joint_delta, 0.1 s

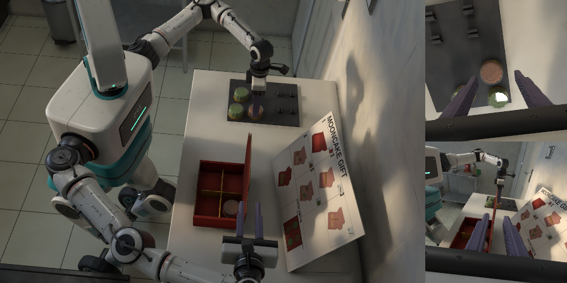R joints 89 31 -63 30 145 -111 -82, 554 -179 275, -25 93 -26, 97 26 0, 30. L joints 120 67 -117 106 99 -86 51, 436 363 73, 4 1 -100, 26 -97 0, 78. Torso joints 256. Base. Camera 613 -734 1256, -18 58 -79, 94 34 4

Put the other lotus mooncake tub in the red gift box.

R500500500499500499500500 L497506502486498496482500 B500500500
